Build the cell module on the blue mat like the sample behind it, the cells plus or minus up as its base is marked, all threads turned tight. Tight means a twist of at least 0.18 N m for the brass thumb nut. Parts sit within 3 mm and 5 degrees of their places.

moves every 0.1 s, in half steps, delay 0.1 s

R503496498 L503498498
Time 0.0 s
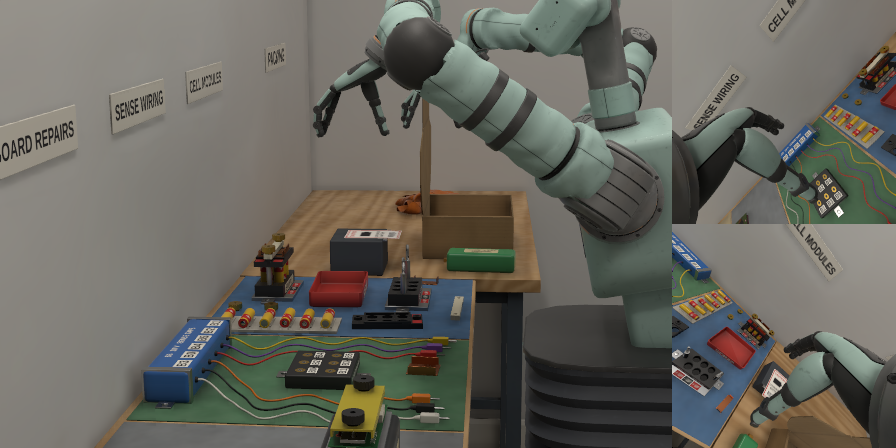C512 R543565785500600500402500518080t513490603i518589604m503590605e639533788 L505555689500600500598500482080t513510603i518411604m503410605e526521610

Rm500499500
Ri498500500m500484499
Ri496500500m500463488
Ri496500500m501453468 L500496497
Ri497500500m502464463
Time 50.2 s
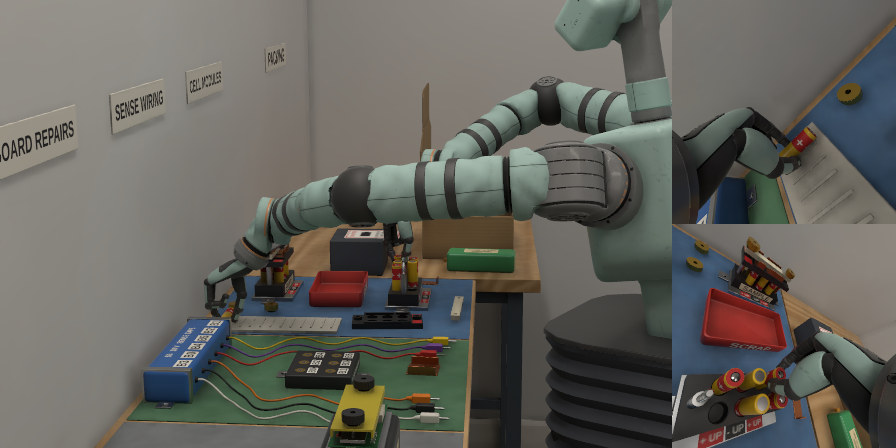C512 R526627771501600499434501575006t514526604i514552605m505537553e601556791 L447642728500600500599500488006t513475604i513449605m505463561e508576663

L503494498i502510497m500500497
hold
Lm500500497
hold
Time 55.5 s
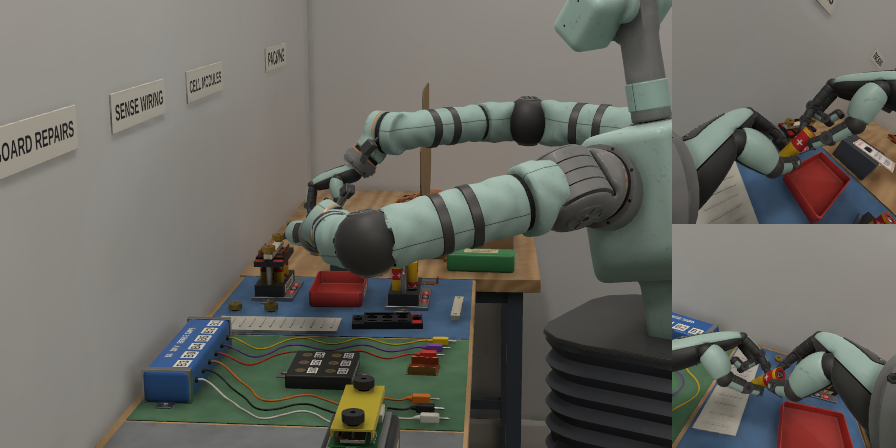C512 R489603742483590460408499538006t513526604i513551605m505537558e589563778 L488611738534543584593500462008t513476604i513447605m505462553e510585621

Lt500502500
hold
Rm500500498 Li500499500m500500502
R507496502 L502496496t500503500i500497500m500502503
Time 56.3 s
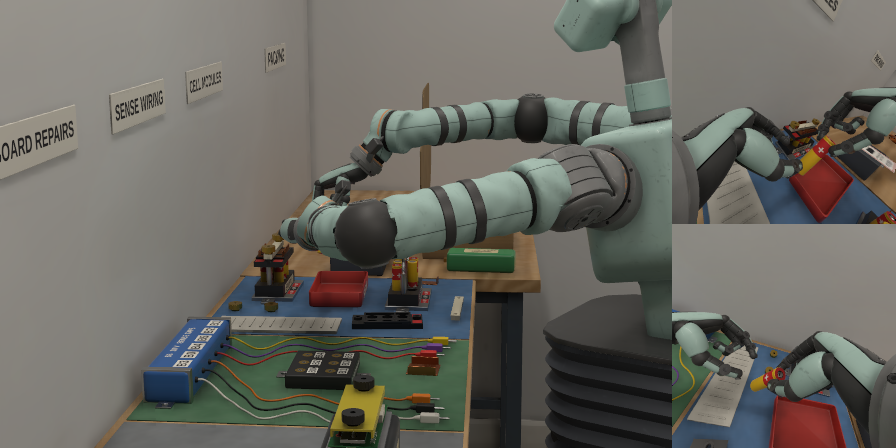C512 R494603747483591462409500540006t513526604i513551605m505537554e592563781 L486608733534545583592501462015t512480604i513441605m505463558e510580617

R589494523518522487500 L514466465458510524500m500500502e504388502
R597496523521524484500 L522470476450512527500m500500502
R599502523522526483500 L528476484446512528500
R597508523524528482500 L529476486447512529500
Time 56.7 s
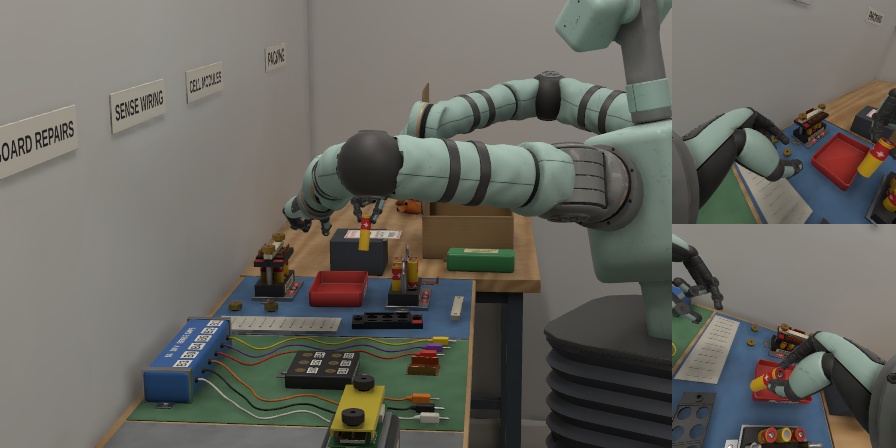C512 R513603752487597478417501555006t513526604i513551605m505538553e600553789 L488602725528574561589504454015t512480604i513441605m505464562e511557616

R584522520523526481500 L529476486447512529500
R568536514521524482500e496470485 L528476487449512528500
R543552508516520485500 L526478488452512526500t500501500
R518560501513516490500 L524480489455510523500
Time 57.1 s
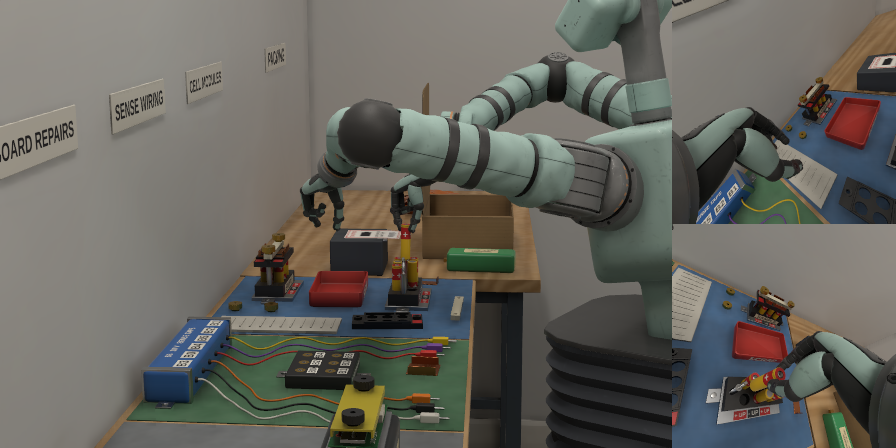C512 R530610756496600495429500570006t513526604i513551605m505538553e604544789 L493599720513596525583503444015t512480604i513441605m505464562e511548621

R507554500508510494500 L520484493464508519500
R503538500 L514488495474506515500
R503518500502500499500
R504504499 L507494500495500504500
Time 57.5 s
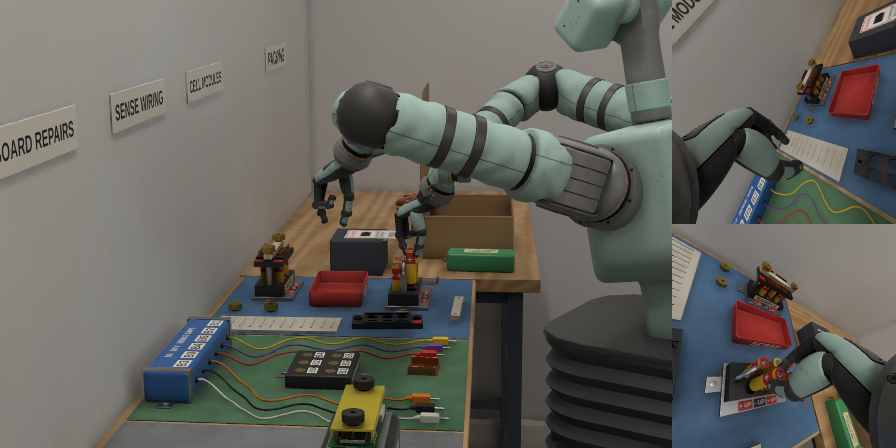C512 R531621757500600500433500574006t513526604i513551605m505538553e599548786 L496597718501600501580500439016t512481604i513441605m505464562e511542628

L504496499
hold
hold
R503504500
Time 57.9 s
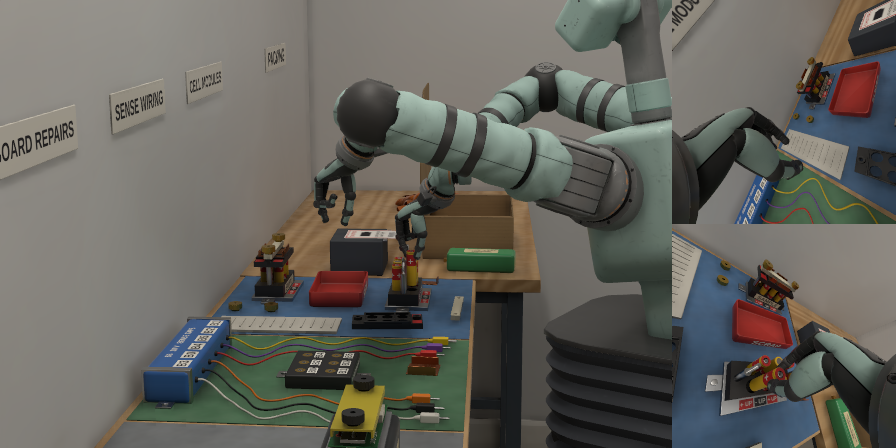C512 R531621757500600500433500574006t513526604i513551605m505538553e598549786 L496596718500600500580500440016t512481604i513441605m505464562e511542629

R503512500
R503516500501500502500
R503514500
R503512500
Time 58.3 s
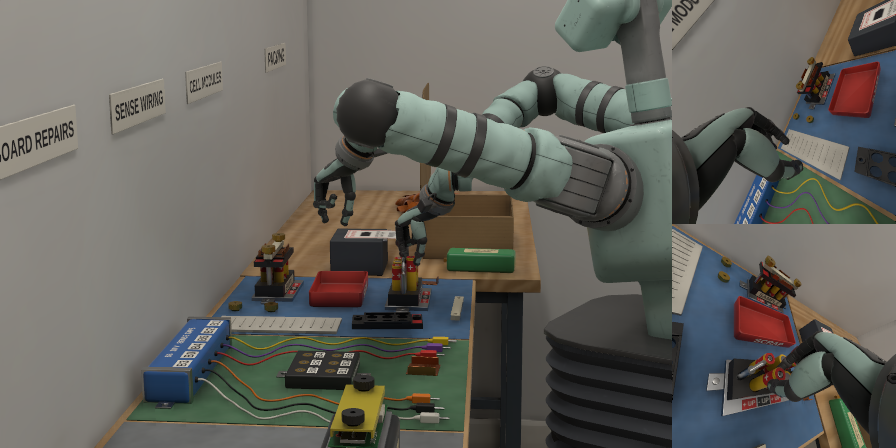C512 R531625757499600500433499574006t513526604i513551605m505538553e598550786 L496597718500600500580500440016t512481604i513441605m505464562e511542629

R503512500
hold
hold
hold
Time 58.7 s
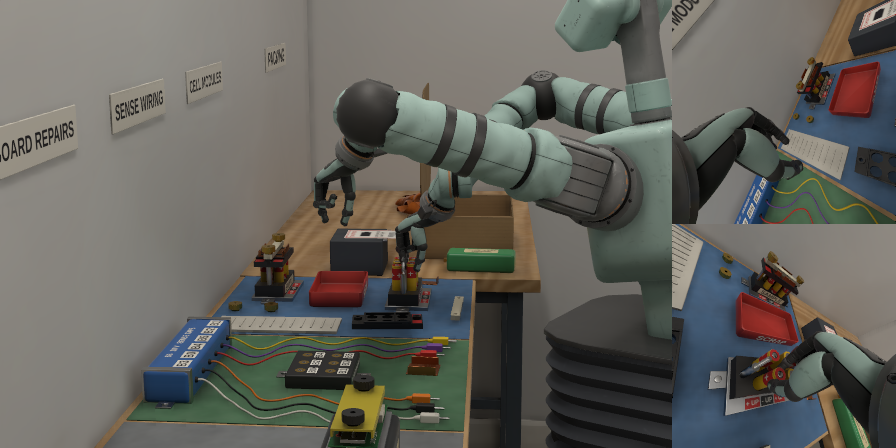C512 R531627757499600501433499574006t513526604i513551605m505538553e597552786 L496596718500600500580500440016t512481604i513441605m505464562e511542629

R502502499t501506498i501494498
R502506499t501500500i500499500
R503504500t500499500i500501500
Rt500499500i500502500
Rt500498500i500502500
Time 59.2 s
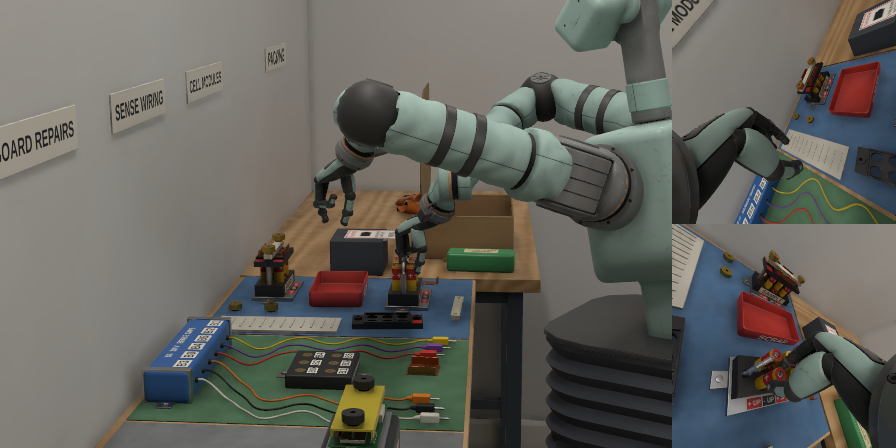C512 R531628757499600501433499574008t513524604i513552605m505538553e597553786 L496596718500600500580500440016t512481604i513441605m505464562e511542629

R503494500t500497500i500503500
R503478500
R502458499i500503500m500500502
R503440498m500499505
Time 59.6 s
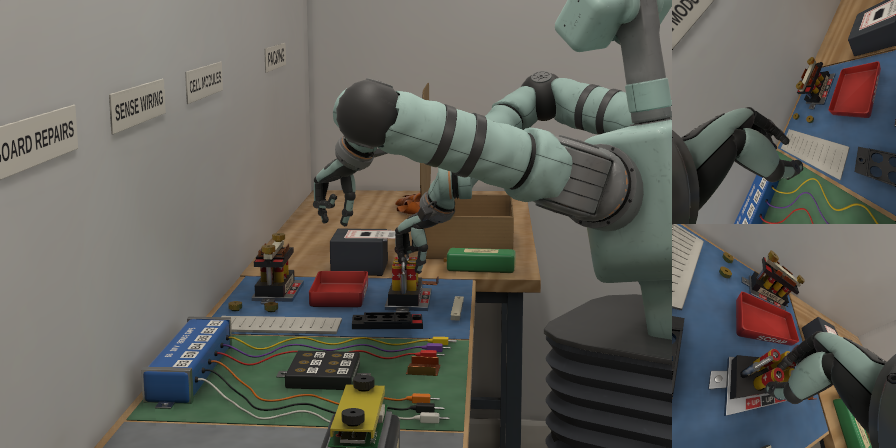C512 R531627757499600500433499574012t513522604i513555605m505538553e597552786 L496597718500600500580500440016t512481604i513441605m505464562e511542629

R503428500m500500505
R503430500i500501500m500500505
R503442500m500501503
R503466500m500500502
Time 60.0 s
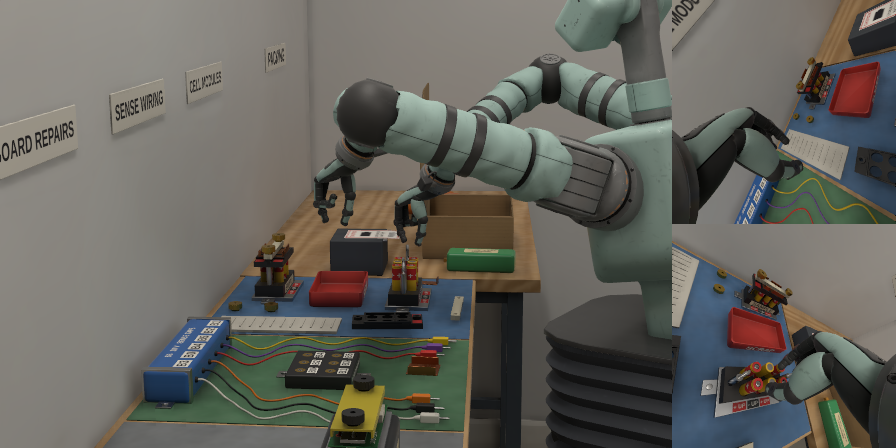C512 R531611757499600500433499574014t513521604i513558605m505537559e601542786 L496596718500600500580500440016t512481604i513441605m505464562e511542629

R503486500m500500502
hold
hold
Rm500500501 B500500501
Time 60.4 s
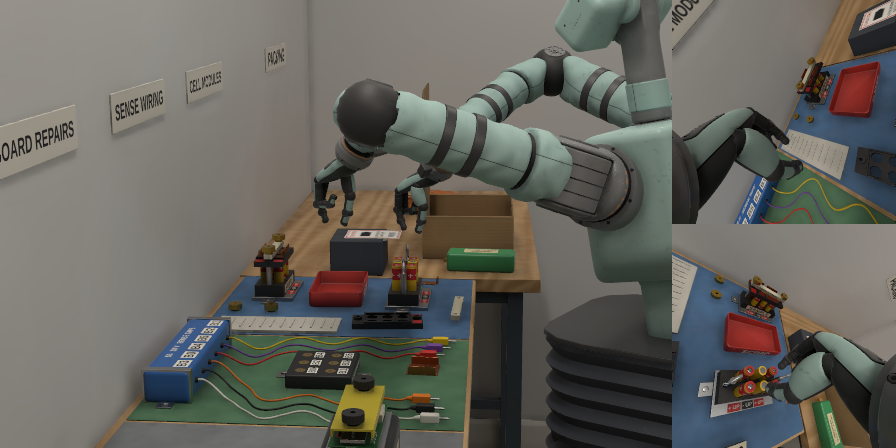C512 R531609757499600501433499574014t513521604i513558605m505537561e601541786 L496597718500600500580500440016t512481604i513441605m505464562e511542629

B499500510
Rm500499501 B498500527
B498501544
B497501555
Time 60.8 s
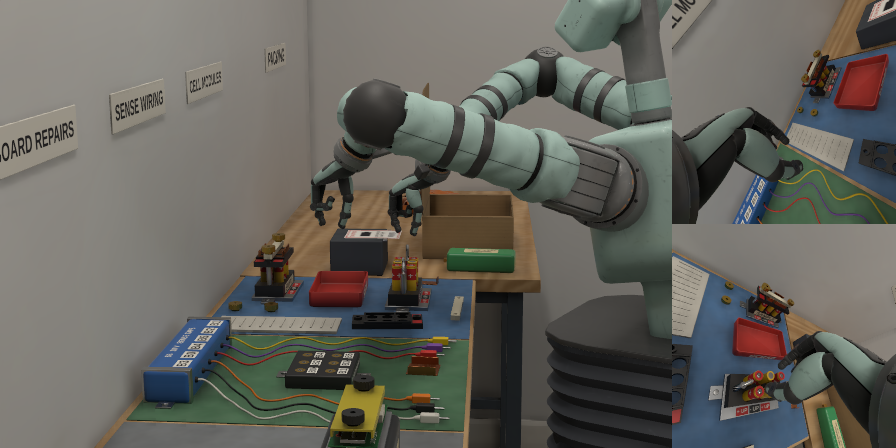C512 R527609751499600500429499571014t513521604i513558605m505537562e597541784 L495596710500600500583500444016t512481604i513441605m505464562e513542624

B497501559
B497501555
B497501544
B498500528
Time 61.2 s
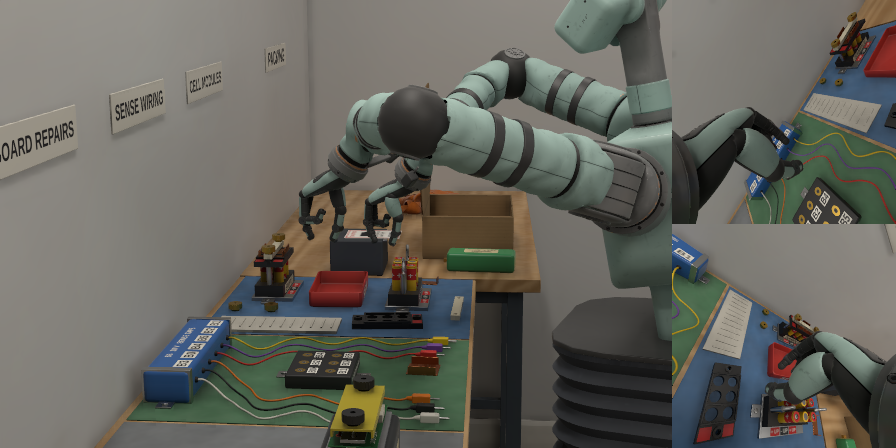C512 R517609730499600501418499557013t513521604i513558605m505536562e580541775 L491597684500600500591500459016t512481604i513441605m505464562e525542603

R502498503500500500500
R502498503
R502498503
hold
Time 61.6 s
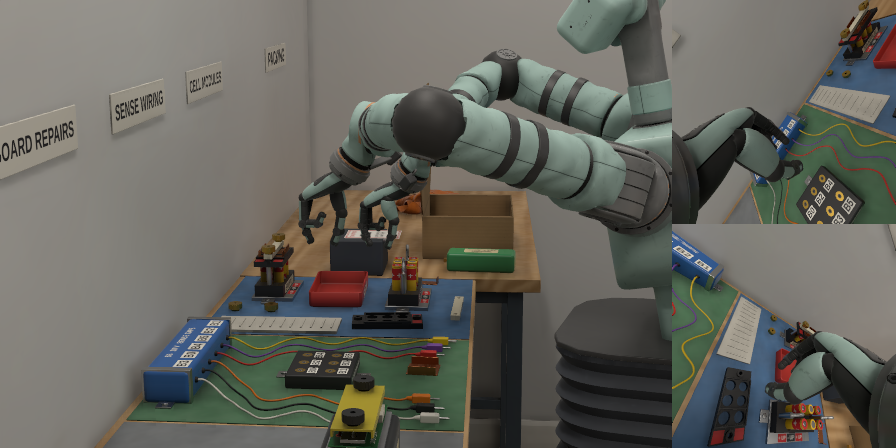C512 R515609726499600501416499555013t513521604i513558605m505536562e576541772 L492597680500600500593500462016t512481604i513441605m505464562e529542598

hold
hold
hold
hold
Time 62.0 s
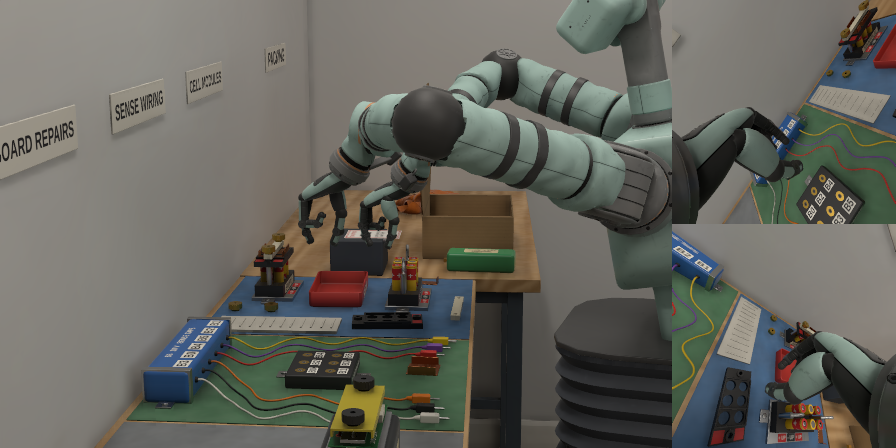C512 R515609726499600501416499555013t513521604i513558605m505536562e576541772 L492596679500600500593500462016t512481604i513441605m505464562e529542598

R502502503500486500500t500495500i500505500
R501508502500472500500t500490500i500510500
R501514504500460500500t500485500i500515500
R501518504500448500500t500482500i500517500
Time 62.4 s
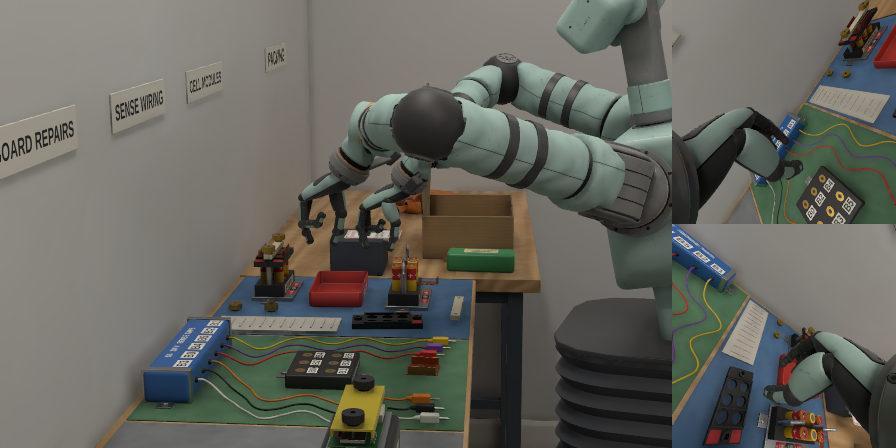C512 R515611726500600501409499542023t513515604i513564605m505536562e577543775 L492597679500600500593500462016t512481604i513441605m505464562e529542598

R499520506498442501500
R499520506498440501500
R499522506500438500500
R499522506500436500500
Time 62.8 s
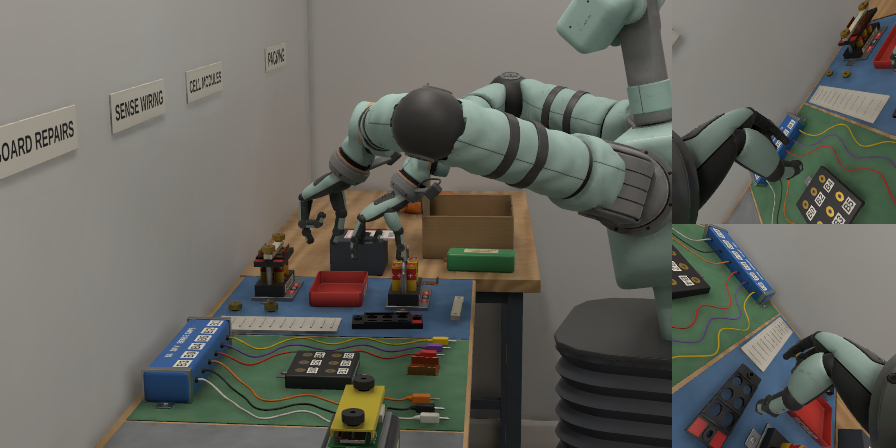C512 R514616727499600501400500493045t513499604i513579605m505536562e582555787 L492596680500600500593500462016t512481604i513441605m505464562e529542598

R501522504500436500500
R500520503500438500500
R501522504500438500500
R501522504500438500500
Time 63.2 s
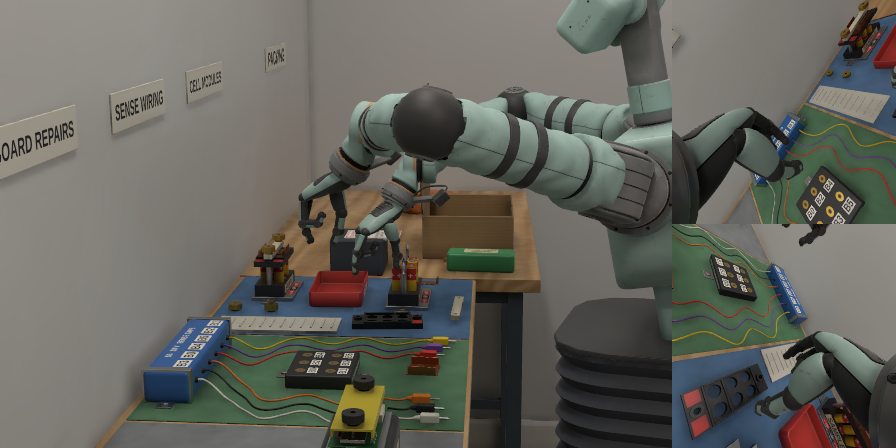C512 R514622728500600501415500447046t513499604i513579605m505536562e585562791 L492596680500600500593500462016t512481604i513441605m505464562e529542598

R501520502498436501500
R503520500498436501500
R504522502500436500500
R506522501500436500500
